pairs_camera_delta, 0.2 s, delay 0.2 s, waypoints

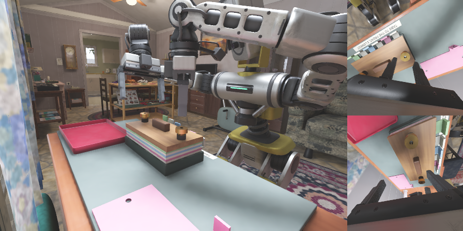R -89 -57 522, 10 97 -21, 86 2 52, 110. L 22 -17 438, -2 97 24, -4 24 -97, 44. Base. Camera 255, 2 -97 -24

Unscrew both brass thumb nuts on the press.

R: position x=-5 y=-2 z=+30 rotation rx=+14.0 ry=-1.1 rz=+3.9 | L: position x=-1 y=-1 z=+0 | base forward=+0 left=+0 turn_left=+0.0
